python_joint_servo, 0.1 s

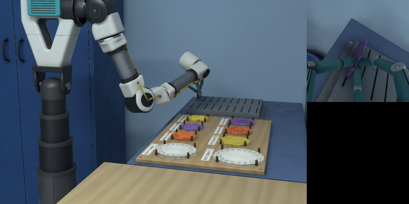R joints 6 18 34 96 -140 65 -124, 625 -479 859, 79 0 -61, -1 -100 0, 3, tips 0 -11 199, 5 3 200, -6 3 199. Torso joints 386. Base. Camera -1578 -878 1300, 94 27 -22, 28 -96 0
arm.servo_j([0.105, 0.317, 0.601, 1.674, -2.436, 1.127, -2.156])
arm.gripper.move(0.003)
arm.move_thumb(0.000, -0.011, 0.199)
arm.move_index(0.005, 0.003, 0.200)
arm.move_middle(-0.006, 0.003, 0.199)
torso.move(0.386)
base.move(0.000, 0.000, 0.000)

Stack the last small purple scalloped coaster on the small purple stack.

arm.servo_j([0.101, 0.320, 0.604, 1.689, -2.435, 1.138, -2.148])
arm.gripper.move(0.000)
arm.move_thumb(0.000, 0.000, 0.195)
arm.move_index(-0.007, -0.004, 0.193)
arm.move_middle(0.006, -0.003, 0.193)
